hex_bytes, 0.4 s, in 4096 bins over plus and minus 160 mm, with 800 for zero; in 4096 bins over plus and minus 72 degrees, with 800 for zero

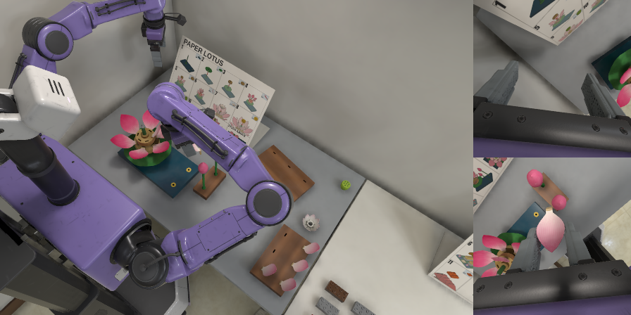R -83 803 528, 19 98 6, 31 0 -95, 37. L -219 827 939, 0 100 0, 0 0 -100, 94. Base. Camera 1085, 6 85 52, 100 -7 0

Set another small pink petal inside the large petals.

6715797848B37FF4509CB800800800800800800000800800800
